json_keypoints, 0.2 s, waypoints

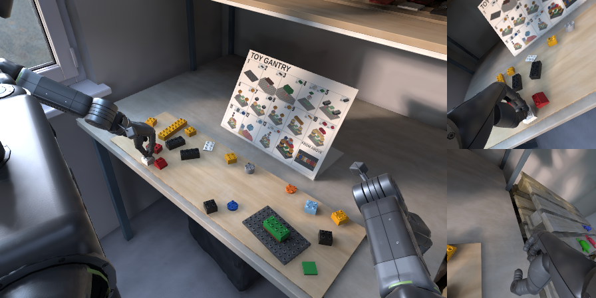R 618 -213 90, 1 0 -100, 89 -45 1, 26, tips 16 18 106, 16 75 107, 6 44 74, -10 40 66, -22 39 60. L 304 450 46, 0 0 -100, -97 -26 0, 0, tips 16 -43 124, 23 -51 125, 6 -49 125, -10 -42 57, -22 -41 52. Base. Camera 73 -343 705, 43 64 -63, 83 -56 0
{"right": {"points": [616.4, -212.2, 209.8, 596.9, -202.2, 89.6, 638.4, -223.0, 90.1], "thumb": [16.5, 18.0, 106.2], "index": [16.5, 75.0, 107.5], "middle": [6.2, 43.7, 74.1], "ring": [-9.8, 40.4, 65.9], "little": [-21.7, 39.2, 59.6]}, "left": {"points": [304.4, 450.8, 165.9, 294.7, 447.8, 45.9, 314.0, 453.0, 45.9], "thumb": [15.6, -43.3, 123.7], "index": [23.1, -51.1, 125.3], "middle": [6.4, -48.6, 124.9], "ring": [-9.8, -42.3, 57.5], "little": [-21.9, -41.5, 52.1]}, "base": [0.0, 0.0, 0.000]}

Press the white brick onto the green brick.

{"right": {"points": [616.5, -212.3, 209.8, 596.9, -202.3, 89.6, 638.3, -223.0, 90.1], "thumb": [15.8, 18.5, 105.9], "index": [15.9, 74.9, 107.3], "middle": [6.1, 43.4, 73.9], "ring": [-9.9, 40.4, 65.9], "little": [-21.4, 39.2, 59.0]}, "left": {"points": [301.7, 449.4, 165.6, 292.0, 446.4, 45.6, 311.3, 451.6, 45.6], "thumb": [15.6, -47.3, 122.7], "index": [23.1, -49.0, 124.3], "middle": [6.4, -47.6, 123.9], "ring": [-9.8, -43.3, 55.5], "little": [-21.9, -42.5, 50.1]}, "base": [0.1, 0.0, 0.000]}
